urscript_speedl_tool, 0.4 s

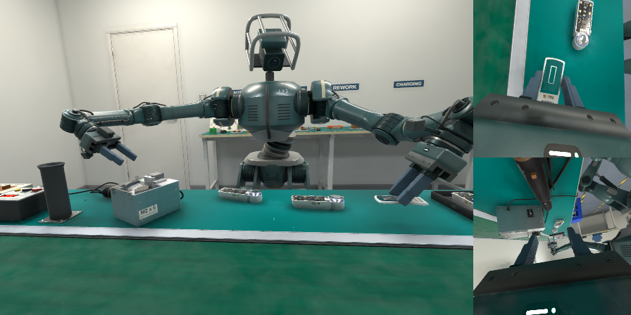R -350 131 736, 80 58 -15, 18 0 98, 58. L 352 196 505, -55 82 15, 26 0 97, 40. Base. Camera 1019, -1 19 98, 100 4 0

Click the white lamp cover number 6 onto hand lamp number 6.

speedl(in_tool([0.000, 0.000, 0.000, 0.00, 0.00, 0.00]), a=5) # right
rq_move(120) # right
speedl(in_tool([0.184, 0.104, 0.106, 0.07, 0.00, -0.07]), a=5) # left
rq_move(175) # left
set_base([0.000, 0.000, 0.000])
